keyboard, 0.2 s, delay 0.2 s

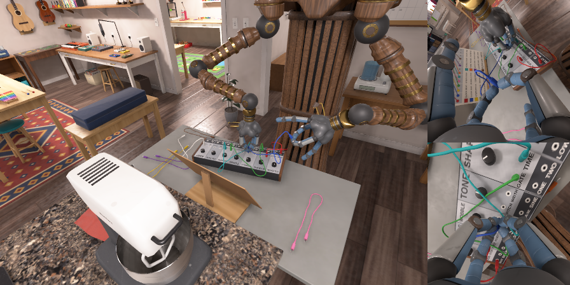R 127 784 991, -3 100 -5, 76 5 65, 5, tips 0 -12 179, 11 1 179, -2 12 179, -13 -2 179. L 310 627 834, -75 58 31, 38 0 92, 4, tips 0 10 163, 116 0 177, 0 -14 163, -116 0 177. Base. Camera 879, -5 59 80, 100 9 0

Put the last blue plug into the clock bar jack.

R> d1 f3 x5 thumb 0 6 -6 index -7 0 -10 middle 1 -6 -11 ring 7 0 -10 L> x4
